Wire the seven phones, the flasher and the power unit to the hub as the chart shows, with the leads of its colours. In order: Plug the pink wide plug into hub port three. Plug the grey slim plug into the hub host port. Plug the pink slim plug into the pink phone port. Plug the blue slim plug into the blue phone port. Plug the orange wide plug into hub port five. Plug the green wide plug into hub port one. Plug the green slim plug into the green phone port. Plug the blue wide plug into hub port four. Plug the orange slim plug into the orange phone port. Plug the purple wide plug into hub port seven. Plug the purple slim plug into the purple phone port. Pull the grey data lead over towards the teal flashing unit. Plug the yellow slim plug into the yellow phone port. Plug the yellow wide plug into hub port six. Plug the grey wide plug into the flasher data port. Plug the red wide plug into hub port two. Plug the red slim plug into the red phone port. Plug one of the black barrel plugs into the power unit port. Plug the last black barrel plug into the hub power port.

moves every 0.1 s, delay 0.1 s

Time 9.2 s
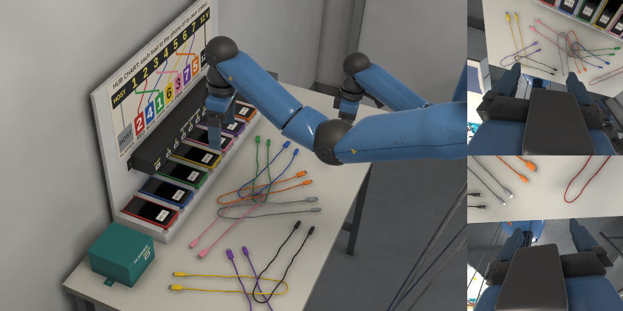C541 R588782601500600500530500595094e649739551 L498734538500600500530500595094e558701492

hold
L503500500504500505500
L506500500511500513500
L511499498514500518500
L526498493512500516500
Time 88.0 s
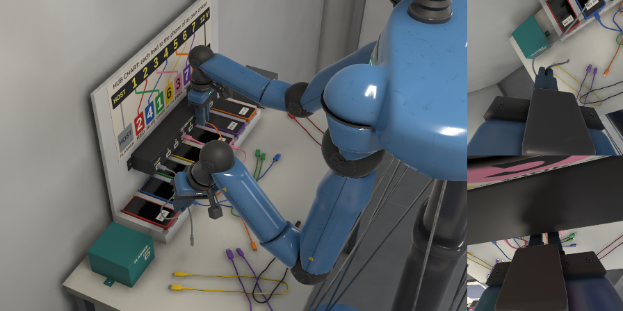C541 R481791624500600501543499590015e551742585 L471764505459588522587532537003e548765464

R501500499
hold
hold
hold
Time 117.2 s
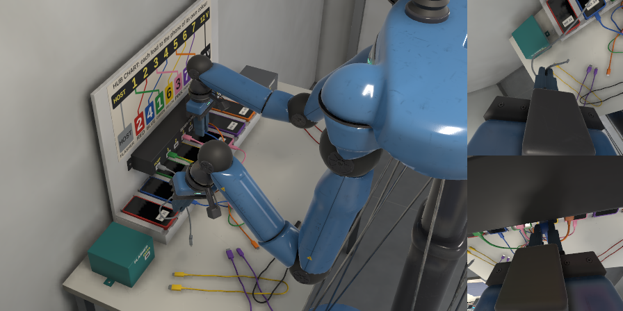C541 R479792612500600500543500590015e551745580 L471764505459588522587532537003e548765464

R491499504
R491499504
R492500504501500501500
R492500504
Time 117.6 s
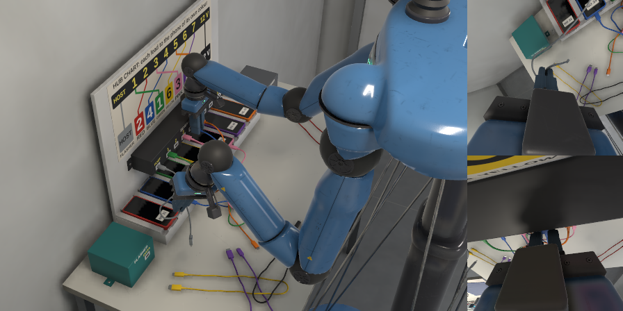C541 R477792613501600499543500590015e549742581 L471764505458588522587532537003e548765464

hold
hold
hold
R491500505501500503500
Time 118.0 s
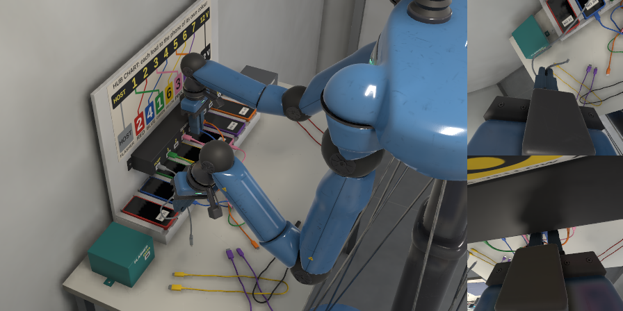C541 R477792613501600500543500590015e548742581 L471764505458588522587532537003e548765464

R489501506502500504500
R487501507503500505500
R486501507
hold
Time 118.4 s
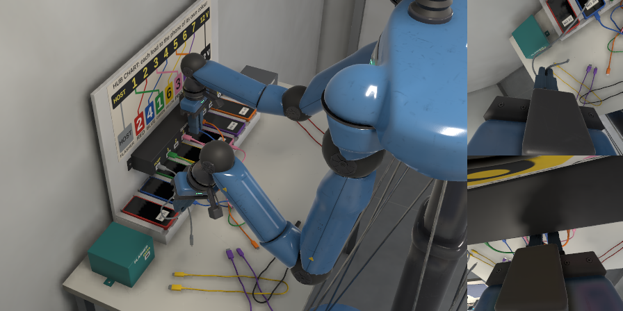C541 R476792613499600501543500590015e548741581 L472763505458588522587532537003e548765464

hold
R494500503501501502500
R500499501500501500500
R501499500
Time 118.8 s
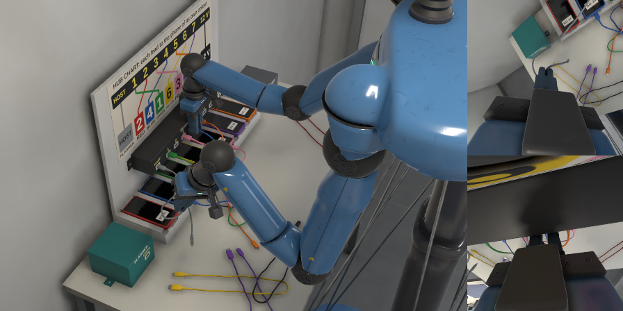C541 R476792613500600501543500590015e548742581 L471764505458588522587532537003e548765464

R500499500500500500500
hold
R500500500
hold
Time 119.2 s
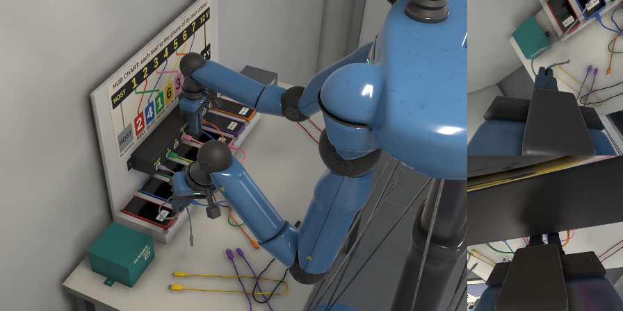C541 R476792613500600500543500590015e548742581 L471764505459588522587532537003e548765465

R500500500500500500512
hold
hold
hold
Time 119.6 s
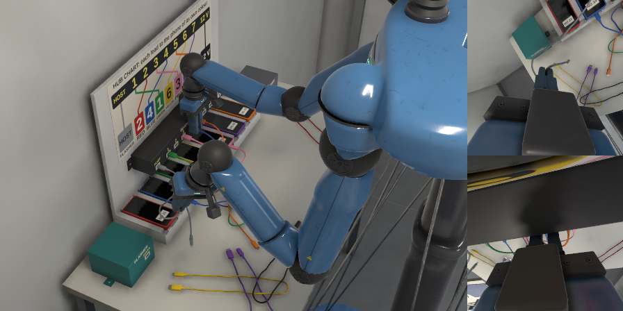C541 R476792613500600500543500590019e549742581 L471764505459588522587532537003e548765464

R500499500
R501496499
R504492497
R510489493500498500500
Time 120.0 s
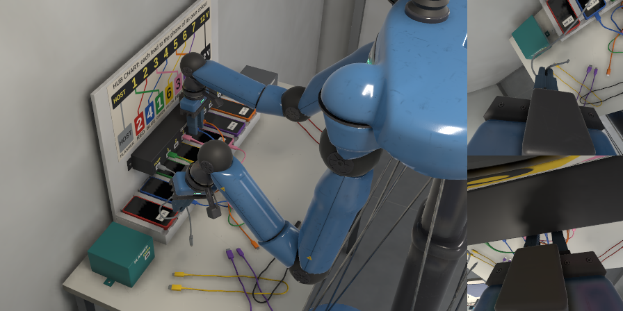C541 R476790613500600500543500590027e549742581 L471764505459588522587532537003e548765464

R515488488500494500500
R519494478500485500500
R521502470500476500500
R521509464500469499500
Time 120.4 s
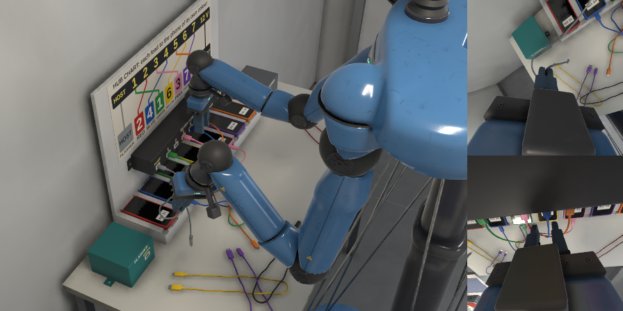C541 R483787606499600501527500596027e557750575 L471764505459588522587532537003e548765464

R520513461500466499500
R519515460500464500500
R519515459499464500500
R520515460499464499500
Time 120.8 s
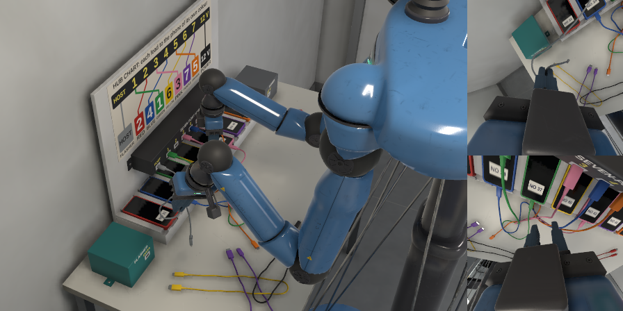C541 R492793588499600501474499597027e568757566 L471764505459588522587532537003e548765464

R520515460500464499500
R520515460500464500500
R520515460500464500500
R519515460499464500500
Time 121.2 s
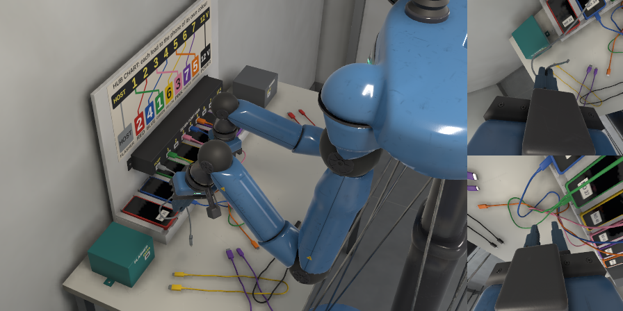C541 R500799573500600500432500573027e576761561 L471764505459588522587532537003e548765464

R519515460499464500500
R520515460500464500500
R520515460500464500500
R520515460499464500500
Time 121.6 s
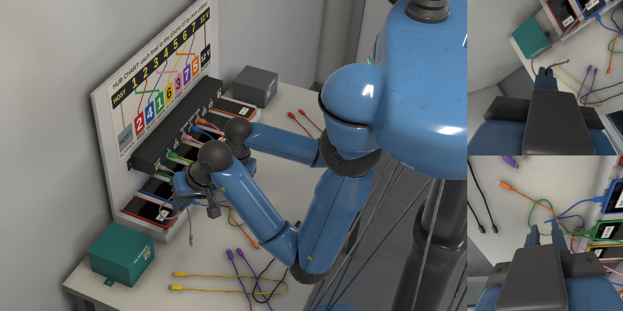C541 R510807552500600501402500518027e590764555 L471764505459588522587532537003e548765464

R519514461499465500500
R518514462500466500500
R517513465500468500500
R513509474499476500500
